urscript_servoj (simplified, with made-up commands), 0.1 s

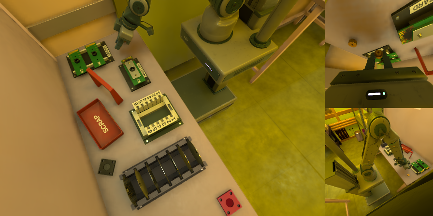R joints 9 19 -6 139 20 -14 -8, 490 -138 914, 53 -25 -81, 45 89 1, 22. Torso joints 507. Base. Camera 546 428 1440, -15 -35 -93, -88 47 -4
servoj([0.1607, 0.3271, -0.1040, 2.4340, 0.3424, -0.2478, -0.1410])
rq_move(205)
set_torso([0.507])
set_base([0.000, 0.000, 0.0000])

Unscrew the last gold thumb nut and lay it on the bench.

servoj([0.1979, 0.4091, -0.0504, 2.4524, 0.3071, -0.3929, -0.0979])
rq_move(255)
set_base([0.000, 0.000, 0.0001])
